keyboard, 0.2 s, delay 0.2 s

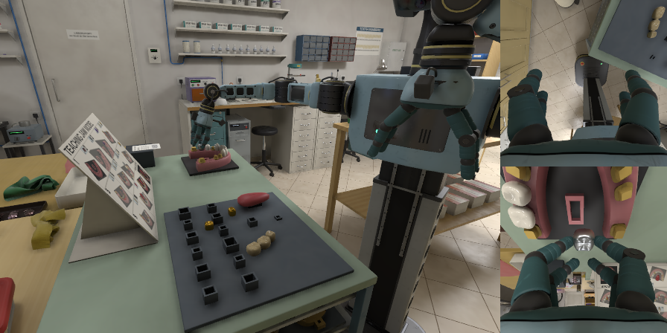R -219 313 1036, -30 94 -15, 41 -1 -91, 25, tips 18 -20 131, 19 21 131, -19 14 129, -19 -14 129. L 275 139 393, 0 100 0, -69 0 72, 112, tips 19 66 131, 19 -66 131, -19 -66 131, -19 66 131. Base. Camera 418, 0 37 93, 100 0 0

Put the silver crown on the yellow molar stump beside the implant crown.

R> a13 f4 w19 x15
